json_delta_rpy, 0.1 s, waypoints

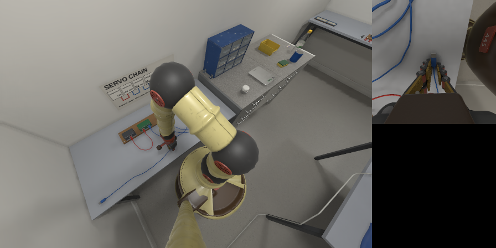R 323 87 821, 0 0 -100, -99 -16 0, 14. Base. Camera 29 157 1728, 40 -26 -88, -55 -84 0

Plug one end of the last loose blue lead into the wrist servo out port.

{"arm": {"position": {"x": 0.0, "y": 0.0, "z": 15.0}, "rotation": {"roll": 0.1, "pitch": -0.1, "yaw": 0.0}, "grip": 0.00}, "base": {"forward": 0.1, "left": -0.8, "turn_left": 0.0}}
